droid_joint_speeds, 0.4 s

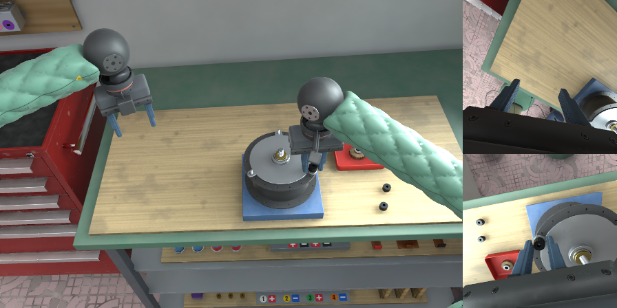R joints 103 70 -80 117 104 -107 -126, 627 -400 156, 0 0 -100, 6 100 0, 24. L joints 120 26 -97 94 -63 94 -99, 740 -3 249, 0 0 -100, 23 -97 0, 70. Torso joints 469. Camera 57 -214 930, 64 0 -77, -10 -99 -8

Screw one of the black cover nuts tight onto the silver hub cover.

[0.01, 0.00, -0.01, 0.00, 0.01, 0.00, 0.35, 0.98, 0.00, 0.00, 0.00, 0.00, 0.00, 0.00, 0.00, 0.36, 0.000]
